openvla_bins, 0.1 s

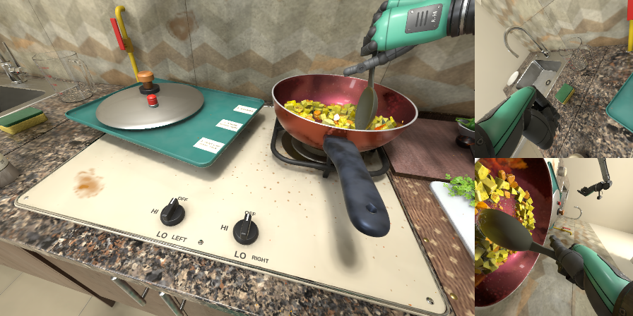R 266 -226 421, -3 -22 97, -100 2 -3, 0, tips 62 98 78, 23 46 56, 5 44 53, -13 42 48, -29 41 49. L -517 -178 373, 0 77 63, 70 45 -55, 0, tips 21 -44 81, 18 -48 124, 6 -44 74, -10 -40 66, -22 -38 60. Base. Head 0 24. Camera 303, 0 -76 -65

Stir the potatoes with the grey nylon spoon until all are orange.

129 122 135 128 128 128 0 128 128 128 128 128 128 128 128 128 128 128 128 128 128 128 128 128 128 128 128 128 0 128 128 128 128 128 128 128 128 128 128 128 128 128 128 128 128 128 128 128 128
